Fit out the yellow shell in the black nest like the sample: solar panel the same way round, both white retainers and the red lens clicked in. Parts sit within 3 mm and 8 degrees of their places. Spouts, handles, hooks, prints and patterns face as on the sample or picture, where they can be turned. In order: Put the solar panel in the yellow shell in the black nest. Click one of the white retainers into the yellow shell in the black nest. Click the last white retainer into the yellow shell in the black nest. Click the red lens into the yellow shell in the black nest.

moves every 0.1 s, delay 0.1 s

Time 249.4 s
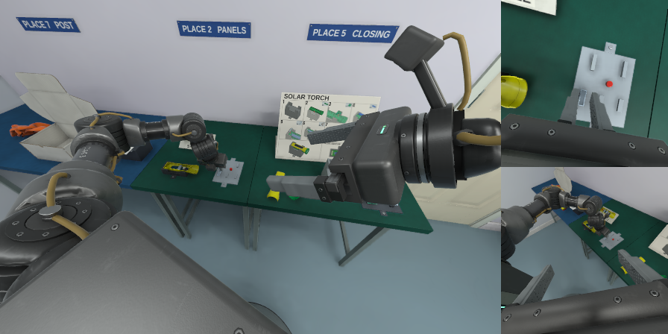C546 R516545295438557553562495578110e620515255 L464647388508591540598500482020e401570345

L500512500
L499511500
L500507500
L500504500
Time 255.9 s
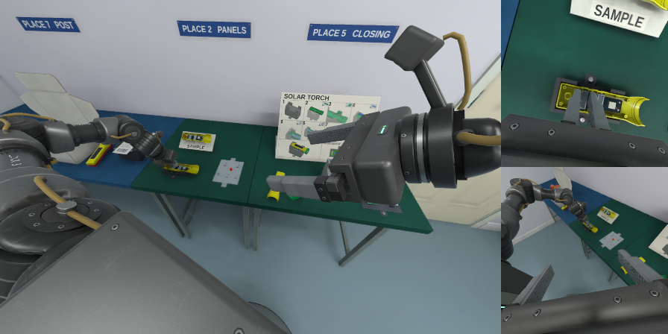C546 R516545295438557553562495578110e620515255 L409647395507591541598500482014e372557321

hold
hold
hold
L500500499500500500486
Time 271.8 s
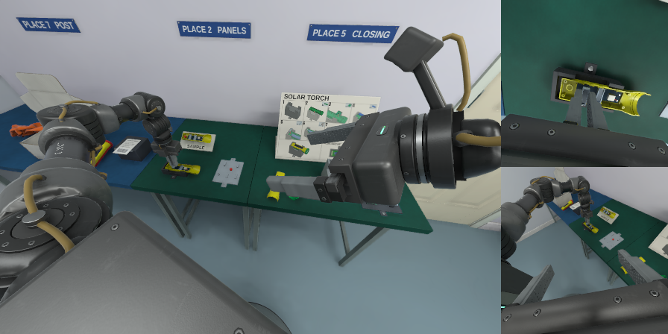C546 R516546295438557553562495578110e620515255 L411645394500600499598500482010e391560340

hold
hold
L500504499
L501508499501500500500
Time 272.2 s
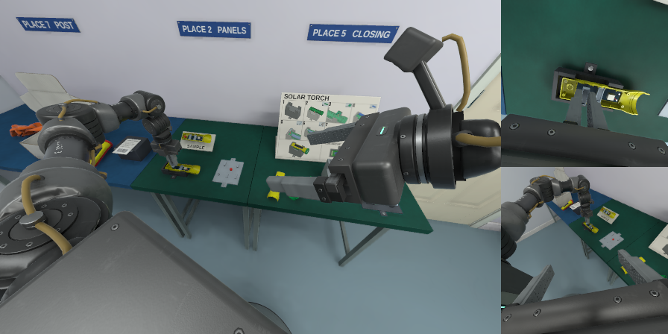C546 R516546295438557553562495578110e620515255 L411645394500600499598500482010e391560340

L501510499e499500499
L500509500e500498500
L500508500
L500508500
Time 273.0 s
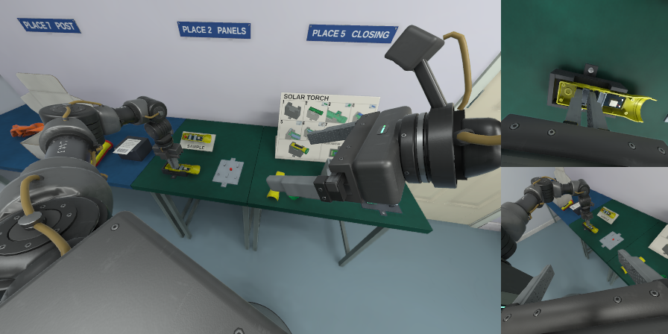C546 R516545295438557554562495578110e619515256 L410649395500600501598500482010e391560341

hold
hold
hold
hold
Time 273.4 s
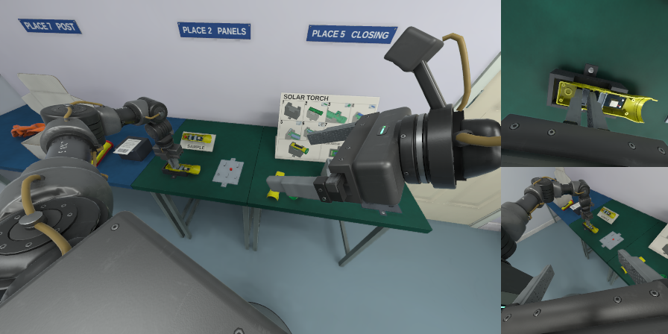C546 R516545295438557554562495578110e619515257 L410650395500600501598500482010e391561342

L499510500
L499504500
L500500500
L500498500
L500497500
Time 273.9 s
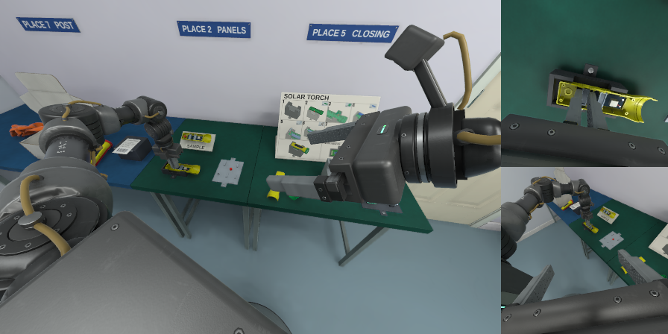C546 R516545295438557553562495578110e620515255 L411649393500600500598500482010e391560340

hold
hold
hold
hold
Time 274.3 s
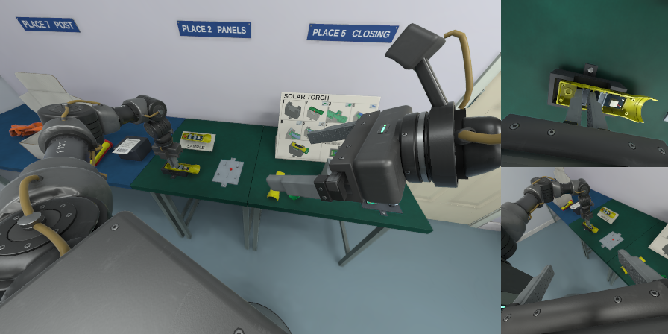C546 R516545295438557553562495578110e620515255 L411648394500600500598500482010e391560340

L498500500
L496501500
L496502500
L497503500500500500510
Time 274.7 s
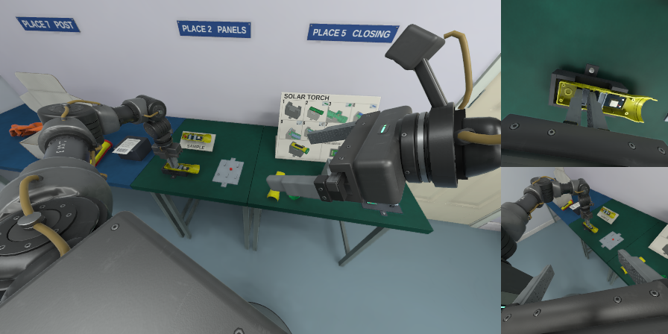C546 R516545295438557553562495578110e620515255 L410649394500600500598500482010e391560340

L498502500500500500504
hold
hold
hold
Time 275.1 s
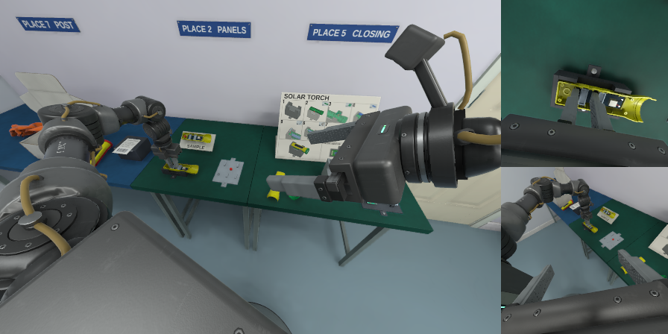C546 R516545295438557553562495578110e620515255 L409649394500600500598500482017e391560340

hold
L500499500
L500493500
L501484500500500500508
L509473500500503500500e500485502
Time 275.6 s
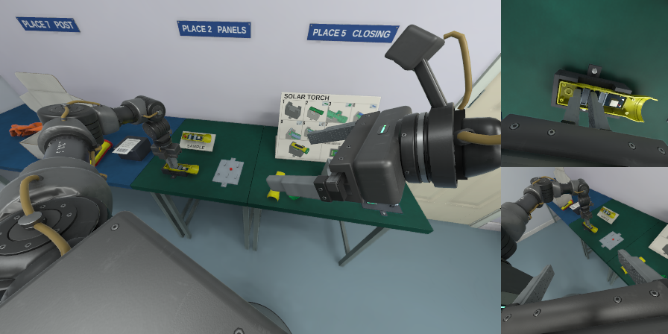C546 R516545295438557553562495578110e620515255 L409649394500600500598500482014e391560340

L521466500500507500500e504478504
L537475501500512500500e513477510
Re500502500 L550489501500516500500e523482515
L557499501499518500500e529484519
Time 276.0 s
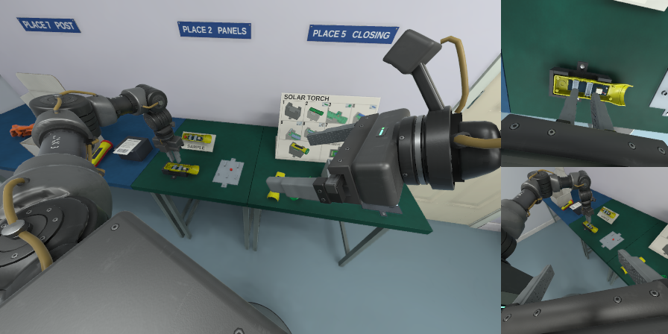C546 R516546295438557553562495578110e620515255 L416639394500600500597500474022e392554341

L557501501499518500500e532489519
L557501500500519500500e534493518
L556502499500519500500
L557502500500519500500
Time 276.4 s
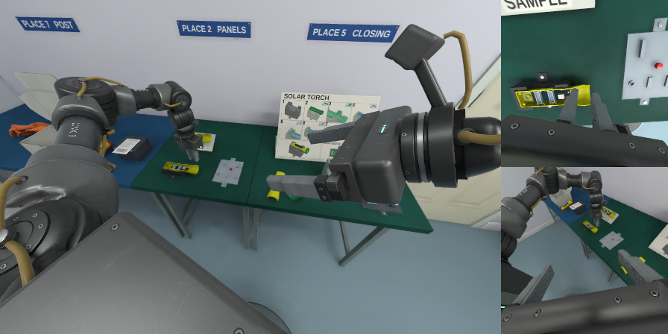C546 R516545295438557553562495578110e620515255 L438638394500600500587500451022e404548348

L558502501500519500500
L558502501500518500500
L555503500500518500500
L548508500500516499500
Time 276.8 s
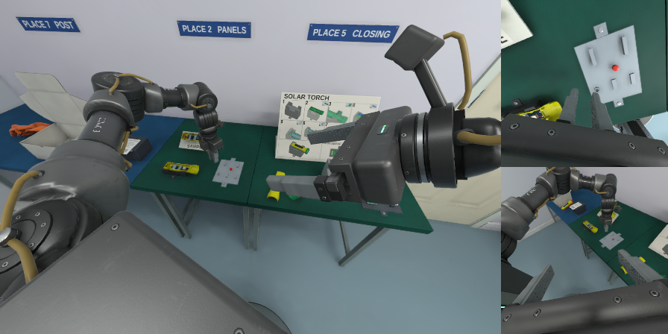C546 R516545295438557553562495578110e620515255 L461639394500600500572500430022e421548355

L539514500500513499500
L525519500500508500500
L513520500500504500500
L504515501
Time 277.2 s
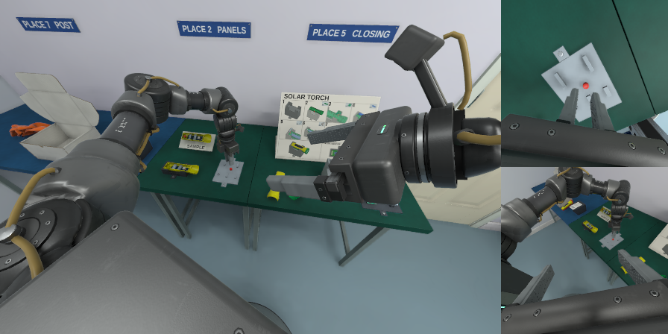C546 R516545295438557553562495578110e620515255 L477645394499600499557500418022e436552358

L500509500
hold
hold
L500500500
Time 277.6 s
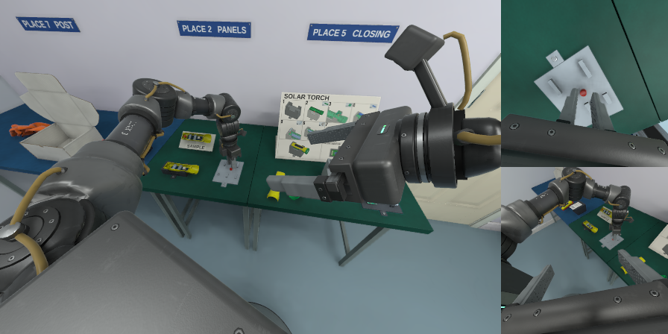C546 R516545295438557553562495578110e620515255 L478648394500600499557500418022e436553358

hold
hold
L500505500
L500510500
L500512500
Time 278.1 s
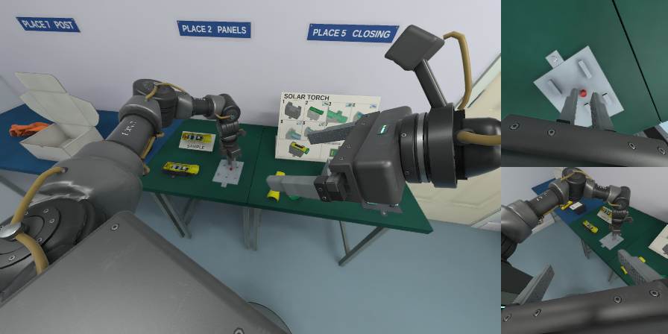C546 R516545295438557553562495578110e620515255 L478650394500600499557499418022e437555358

L500510500
L500507500
L500505500
L500502500
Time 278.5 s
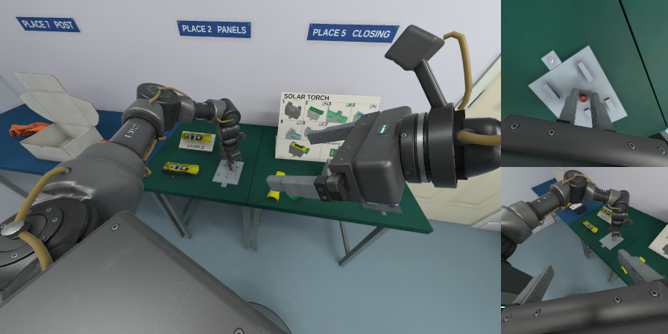C546 R516545295438557553562495578110e620515255 L478653394500600499557499418022e437556358

hold
hold
L500499500500500500478
hold
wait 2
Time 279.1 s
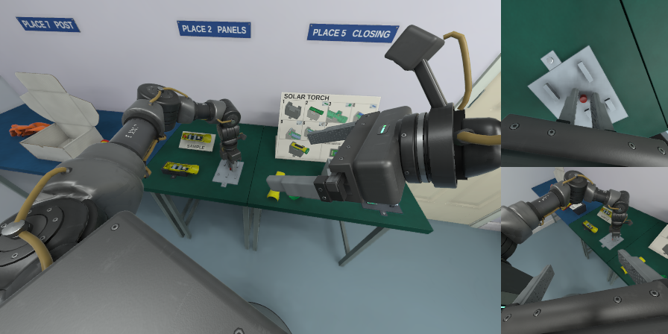C546 R516545295438557553562495578110e620515255 L478653394500600499557500418016e437557358

hold
hold
L500496500
L500488500
L495476500501502500500
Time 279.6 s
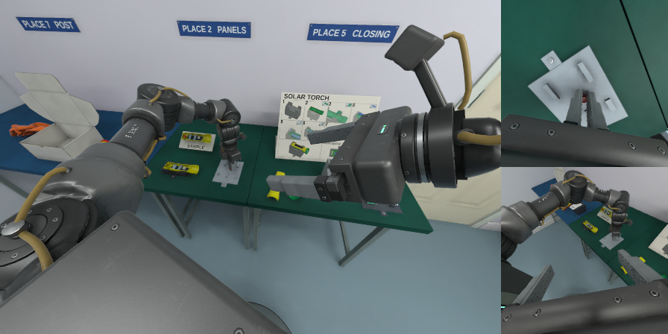C546 R516545295438557553562495578110e620515255 L478652394500600499557500418009e437555358

L486465499500505500500
L470464499500509500500
L455476499500513500500e461480491
L444490500500516500500e458488489
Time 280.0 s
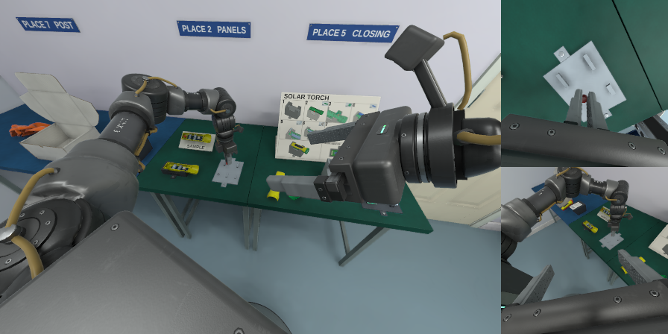C546 R516545295438557553562495578110e619515255 L472641394500600500552500414009e430549357

L440496500499518500500e457493487
L440497500499518500500e460495486
L440498499500519500500
L441497499500518501500
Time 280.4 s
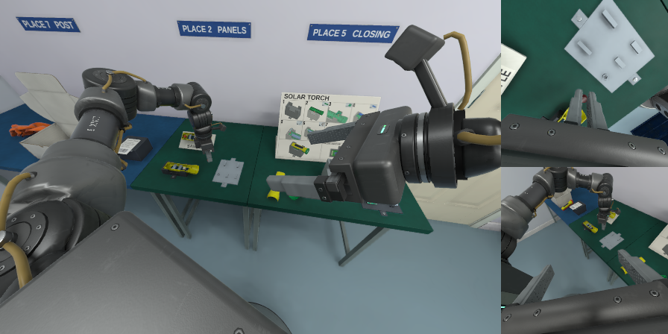C546 R516545295438557553562495578110e620515255 L447638394500600500528499404009e409545350

L440497499500518501500
L440498500500518500500
L440498500500519500500
L443500500500518500500
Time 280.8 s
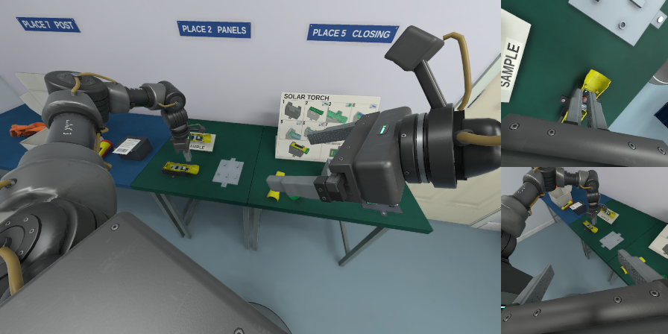C546 R516545295438557553562495578110e620515255 L427637394500600500506500400009e399545345

L449505500500516501500
L461512500500512501500
L476519500500507501500
L489519500501503500500
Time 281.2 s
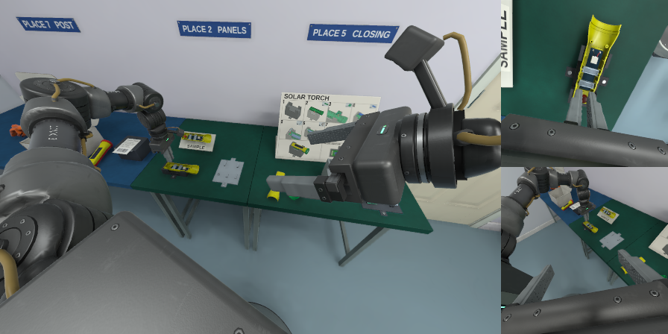C546 R516545295438557553562495578110e620515255 L406640395500600499484499401009e391548341

L497513500
L500506500
L501501500500500500500
L500500500
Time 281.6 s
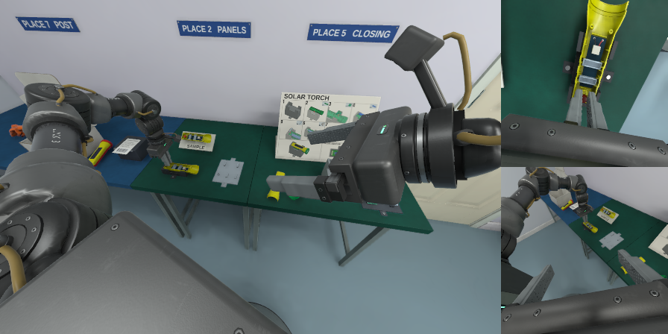C546 R516545295438557553562495578110e620515255 L404645395500600500482500402009e391549340

hold
hold
L500503499
L500507499
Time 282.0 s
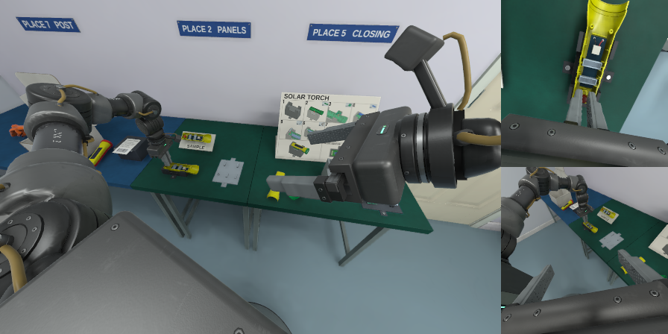C546 R516545295438557553562495578110e620515255 L404645395500600500482500402009e391550340

L501508499500501500500
L501508500
L500507500
L500508500
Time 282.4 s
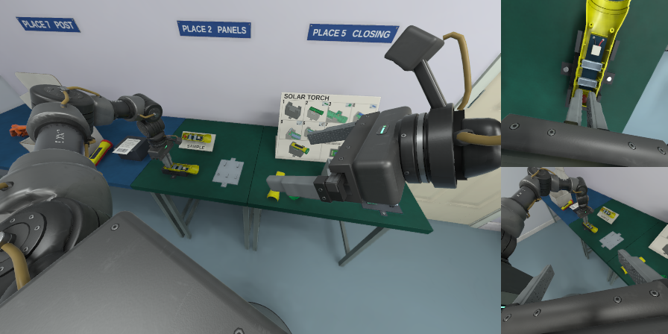C546 R516545295438557553562495578110e620515255 L404648394500600500481500402009e392551341

L500509500
L500512500
L500514500
L500516500
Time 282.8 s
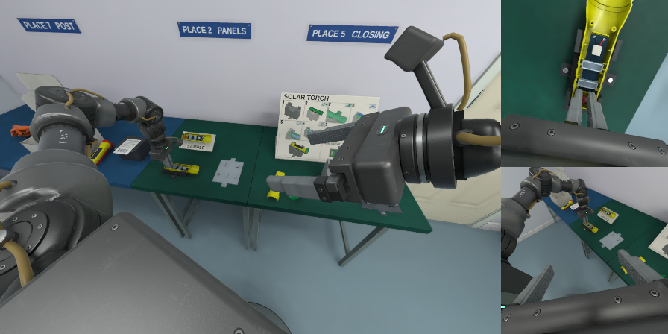C546 R516545295438557554562495578110e619515257 L403650396499600501482501402009e392552343

hold
hold
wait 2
L499510500
L499505500
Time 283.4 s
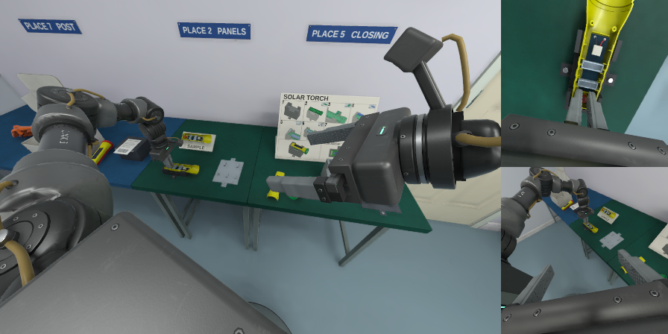C546 R516545295438557554562495578110e619515257 L403650396499600501482501402009e392552343

L500501500
L500498500
hold
hold
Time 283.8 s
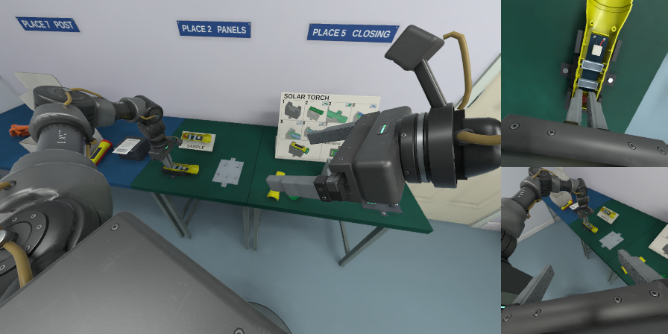C546 R516545295438557553562495578110e620515255 L404649394500600500481500402009e392551341

hold
L500499500
hold
hold
L499501500
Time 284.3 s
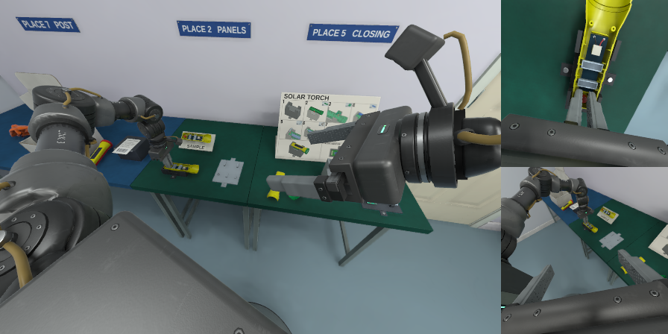C546 R516545295438557553562495578110e620515255 L404649395500600500481500402009e392551341

L499502500500500500510
L500502499500500500505
hold
L500500500
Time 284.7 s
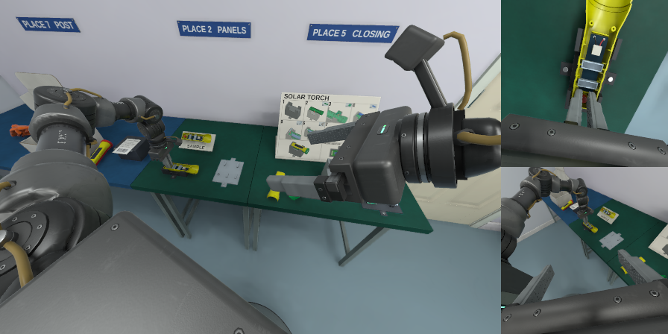C546 R516545295438557553562495578110e620515255 L404649395500600500481500402010e392551341

L500495500
L500487500
L501473498502500501540
L501459496506500502540
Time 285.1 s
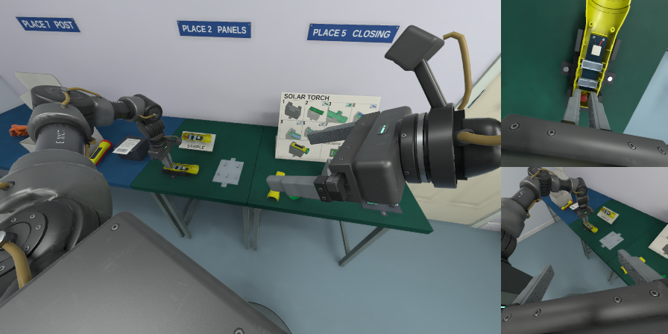C546 R516545295438557553562495578110e620515255 L404646394500600500481500402014e390549340

L502453493512500504540
L503457490517500506540
L503466489518500506540
L503472490517500506540
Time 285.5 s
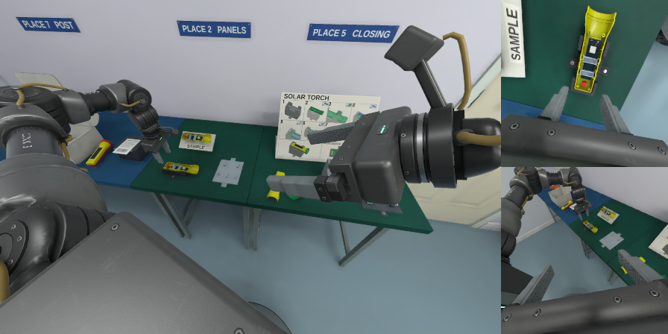C546 R516545295438557553562495578110e620515255 L404631392495599514481513403061e380548331

L503479492514500505534
L503486495509500503500
L501493498505500502500
L500497499
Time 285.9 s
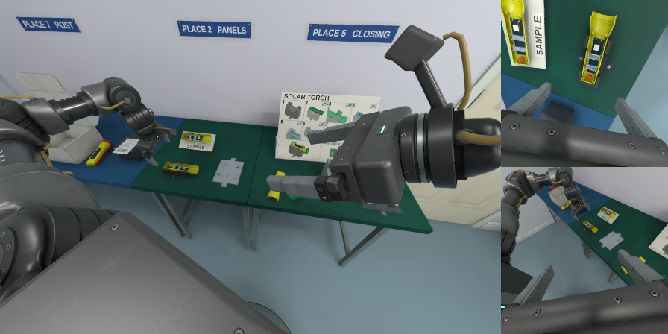C546 R516545295438557553562495578110e620515255 L406622389489594533480531407110e373551323

hold
hold
hold
hold
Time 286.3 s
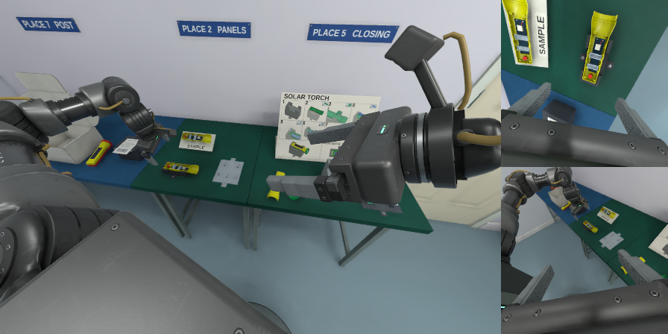C546 R516545295438557553562495578110e620515255 L405621389488593535479532408110e372551322

hold
hold
hold
hold
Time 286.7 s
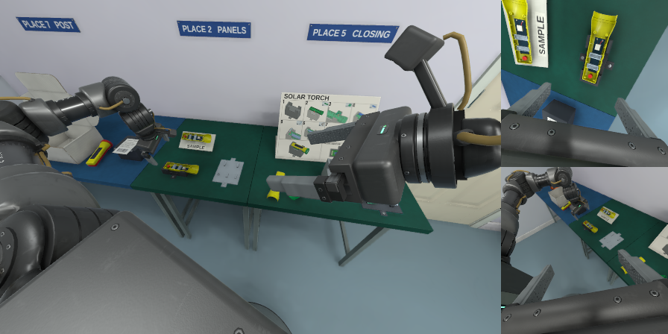C546 R516545295438557553562495578110e620515255 L405621389488593535479532408110e372551322

hold
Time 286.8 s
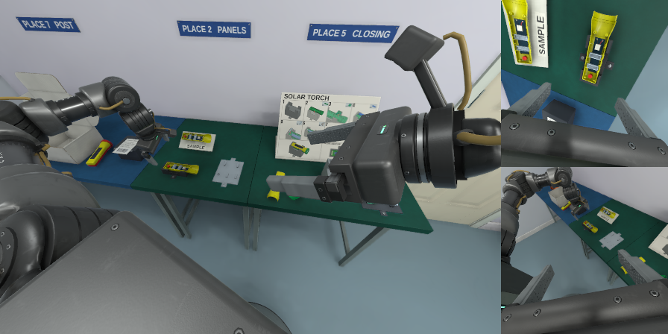C546 R516545295438557553562495578110e620515255 L405621389488593535479532408110e372551322

L500500500
done
